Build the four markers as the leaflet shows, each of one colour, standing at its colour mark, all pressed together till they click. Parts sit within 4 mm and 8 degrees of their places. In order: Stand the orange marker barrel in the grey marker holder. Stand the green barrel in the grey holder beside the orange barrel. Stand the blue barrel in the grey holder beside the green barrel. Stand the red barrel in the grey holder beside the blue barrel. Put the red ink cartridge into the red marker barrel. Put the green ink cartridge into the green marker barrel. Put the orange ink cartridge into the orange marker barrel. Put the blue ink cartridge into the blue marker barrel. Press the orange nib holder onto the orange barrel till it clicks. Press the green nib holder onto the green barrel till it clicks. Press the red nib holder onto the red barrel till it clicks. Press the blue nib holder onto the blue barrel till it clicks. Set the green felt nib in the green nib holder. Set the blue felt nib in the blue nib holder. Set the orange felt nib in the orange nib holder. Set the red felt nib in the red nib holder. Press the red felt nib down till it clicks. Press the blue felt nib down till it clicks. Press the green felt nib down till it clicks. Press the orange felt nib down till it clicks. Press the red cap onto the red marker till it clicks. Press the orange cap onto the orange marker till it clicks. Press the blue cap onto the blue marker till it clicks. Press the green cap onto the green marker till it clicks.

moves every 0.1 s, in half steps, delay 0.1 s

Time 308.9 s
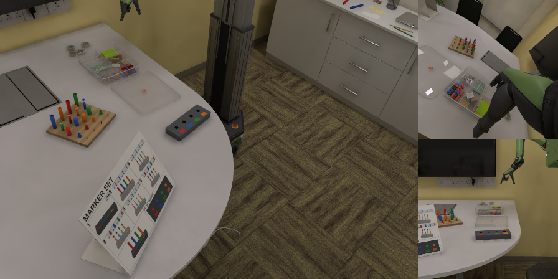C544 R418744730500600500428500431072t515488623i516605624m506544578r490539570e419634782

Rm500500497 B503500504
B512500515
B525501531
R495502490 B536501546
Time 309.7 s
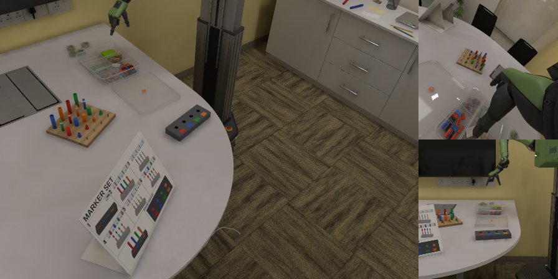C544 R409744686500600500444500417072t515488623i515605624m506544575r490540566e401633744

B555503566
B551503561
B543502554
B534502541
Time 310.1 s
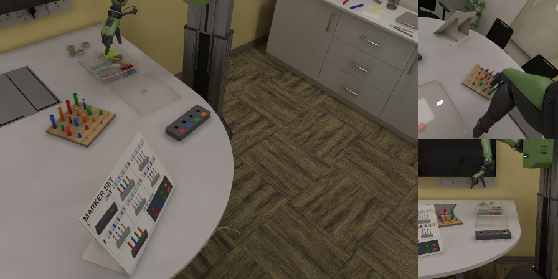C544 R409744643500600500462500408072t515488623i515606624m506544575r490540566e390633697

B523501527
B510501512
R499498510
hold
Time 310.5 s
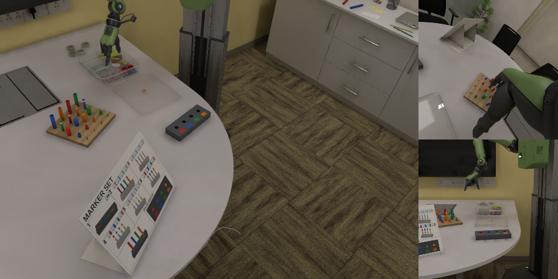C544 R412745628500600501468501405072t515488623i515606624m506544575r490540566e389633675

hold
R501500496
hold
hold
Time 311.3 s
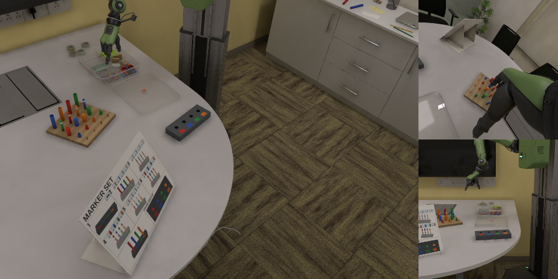C544 R412744629500600500468500405072t515488623i515606624m506544575r490540566e388634676

R501508499e500508500
R500524500e500524500
R500538500e500538497
R500546500e502542494
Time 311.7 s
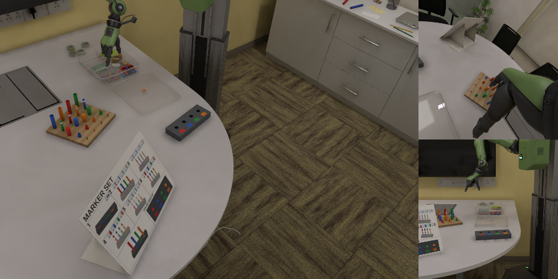C544 R411748629500600500468500405072t515488623i515606624m506544575r490540566e388636676

R501546499e501544496
R501536499e499538501
R501520501e500520503
R501504501
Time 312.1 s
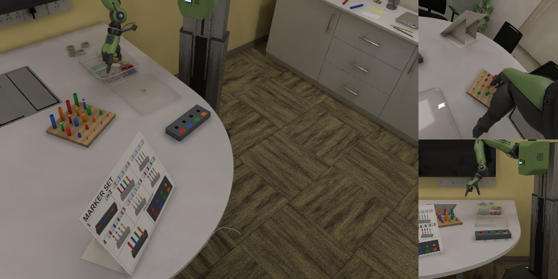C544 R412757629500600500468500405072t515488623i515606624m506544575r490540566e388645676

hold
hold
hold
R490500502497502500500t500505501i500495501
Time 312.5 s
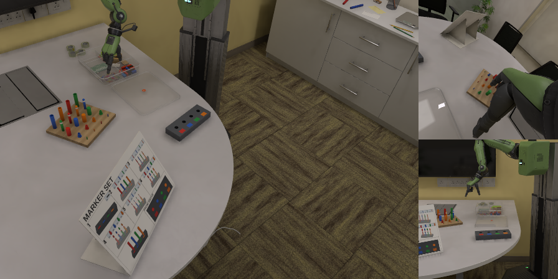C544 R412757629500600500468500405072t515488623i515606624m506544575r490540566e388646676

R482498505494504500500t500512501i500489501
R472498510492506501500t500512501i500487501
R462498512487508502500t500513500i500487500
R457496513485510502500t500512500i500487500
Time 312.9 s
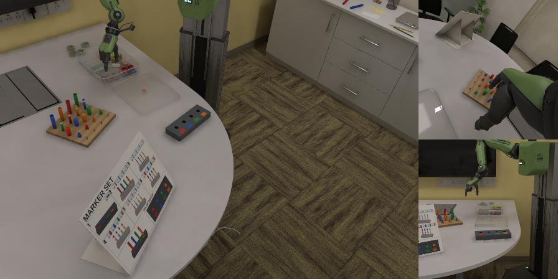C544 R407756630500600495465495407054t515500624i516593625m506544575r490540566e385650685

R455498511483512504500t500513500i500487500
R457500510483514504500t500513500i500487500
R459502507483514504500t500511500i500495500
R462504504483514504500i500495500
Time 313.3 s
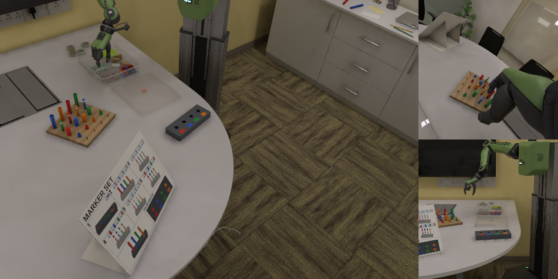C544 R397756632496598483456483412030t515515624i516576625m506544575r490540566e381664710

R462506501483514507500t500502500
R464510498483514507500t500498500i499500500
R464512492486516507500t500507499i500492499m500500499r500500499
R464514487486518507500t500502500i500499500m500500499r500501500
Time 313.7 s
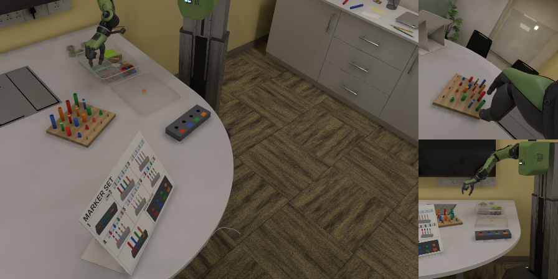C544 R389758631490595472448471420025t515519624i515574625m506544574r490540566e386687729

R465516479489520506500t501508499i501492499m500500499r500500499
R467518471491520508500t500498500i500502500m500500501r500500501
R465520461493520505500m500500501
R461522447497522503500i499504501
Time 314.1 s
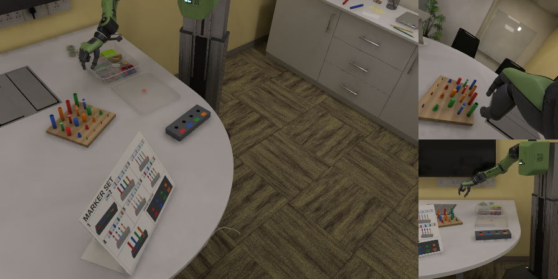C544 R380761627481592467439462431018t515523624i516570625m506544574r490540566e398713734

R459522434501522501500
R457520425505522497500
R453518421510520495500
R453514421512516492500
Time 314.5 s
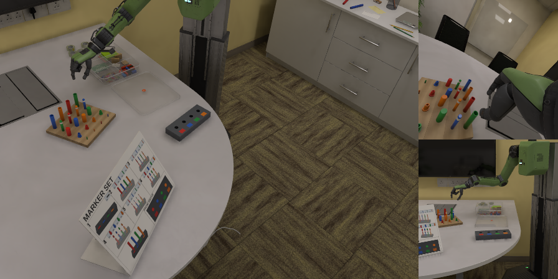C544 R372767612477593473428465441022t515521624i515573626m506544574r490540566e412738717

R453510424515514489500
R455508430513512488500
R458506439513510488500
R463508446513508488500
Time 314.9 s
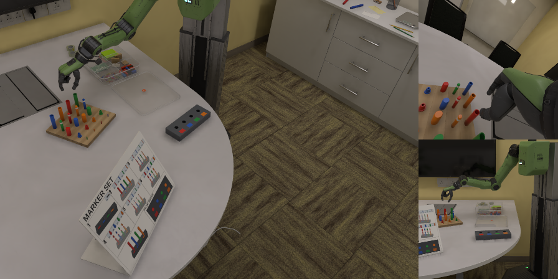C544 R363770596483597485420478445022t515521624i515573626m506544574r490540566e417742688

R467510452513506488500
R472512459512504487500
R475512465511504488500
R481514473508502491500
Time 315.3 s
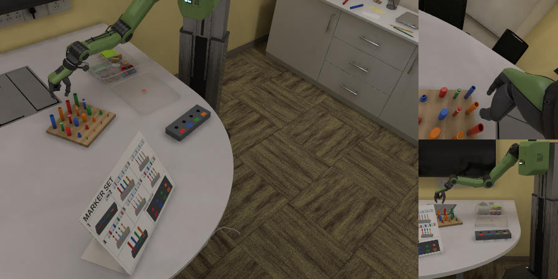C544 R357773586494600495416492446022t515521624i515573626m506544574r490540566e416735668

R488512481507502493500
R494510489505502494500
R497506495503500497500
hold
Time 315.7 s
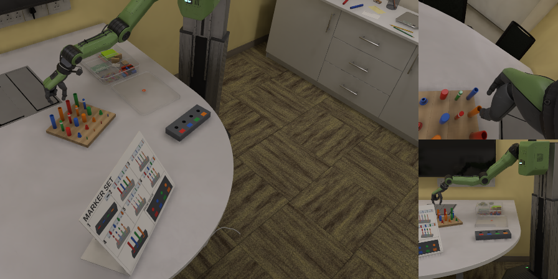C544 R355776582500600500415500447022t515521624i515573626m506544574r490540566e415727658

R500500500
hold
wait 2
R496518504501502499500t500504501i500494500
R495538509
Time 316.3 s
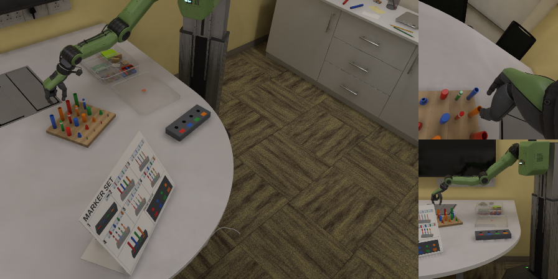C544 R355776582500600500415500447022t515521624i515573626m506544574r490540566e415727658

R498554506500498500500t500505500i500494500
R499558504500496500500t500506500i500494500
R499546501500496500500t500506500i500494500
R500528500t500505500i501494500
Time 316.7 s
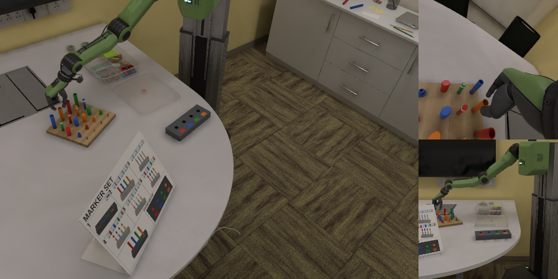C544 R354788583501600501416501446012t515527625i515565626m506544574r490540566e416726656

R500514500t500505500i501493500
R500506500t500505500i501494500
R500502500t500501499i500497499
Rt500506498i500494498m500500499r500500499
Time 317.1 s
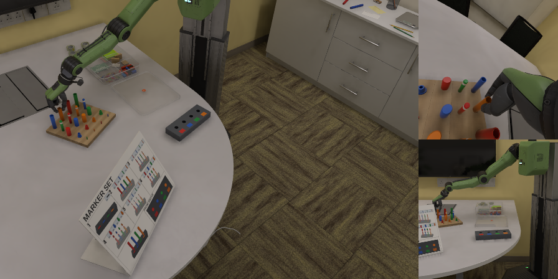C544 R354791583501600500416501445005t515531625i516560627m506544574r490540566e416725655

R501502501500500500500t501511496i502489496m500500497r500500497
Rt501515495i502487495
R500500500t501514496m500500497r500500497
Ri502487495m500500497r500500497
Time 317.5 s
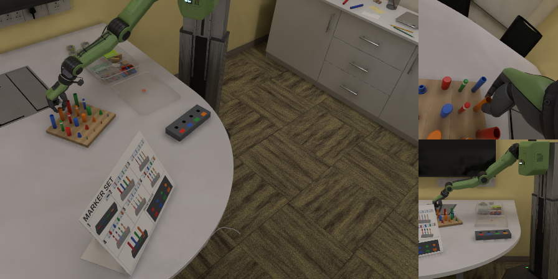C544 R354791583501600500416501445004t515532624i516559625m506544572r490540564e416725655

Rm500500497
R500496500m500500497r500500497
R500478500500502500500
R501456501500504500500m500500497r500501497
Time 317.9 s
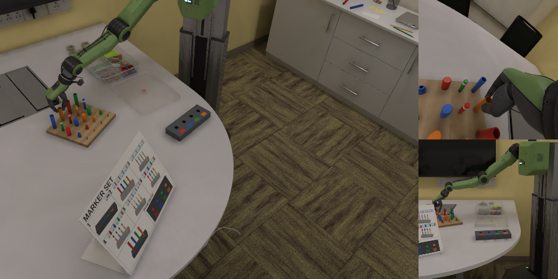C544 R354790583501600500416501445004t515532624i516558625m506544568r490540560e416725655

R510428501500506500500
R524406500500506500500
R555406498500498500500m500500497r500501498
R591420497500490500500
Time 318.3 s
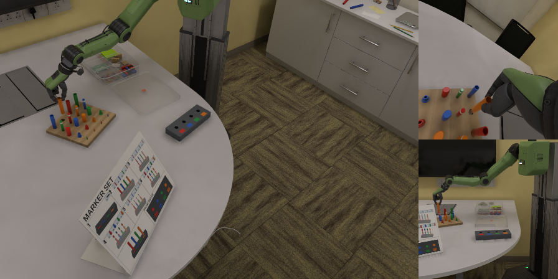C544 R358773583500600500414500448004t515532624i516558625m506544566r490541558e416729659

R617448497501480499500
R629476496501472499500m500501499r500501499
R634498496501466499500
R634512496501462499500
